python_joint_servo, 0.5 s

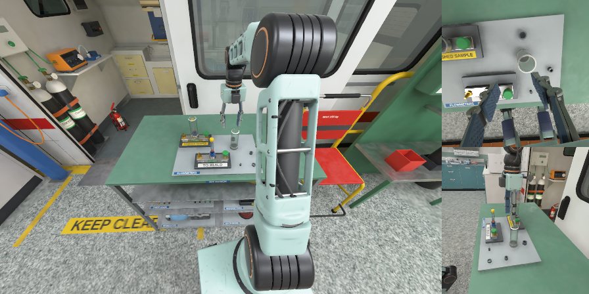R joints 11 27 6 83 -3 71 -4, 559 -61 204, -1 1 -100, 0 -100 -1, 62. Torso joints 282. Camera -1 117 630, 69 -16 -71, -22 -98 0
arm.servo_j([0.190, 0.476, 0.105, 1.443, -0.046, 1.235, -0.078])
arm.gripper.move(0.062)
torso.move(0.282)

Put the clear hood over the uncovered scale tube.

arm.servo_j([0.226, 0.549, 0.091, 1.396, -0.051, 1.203, -0.126])
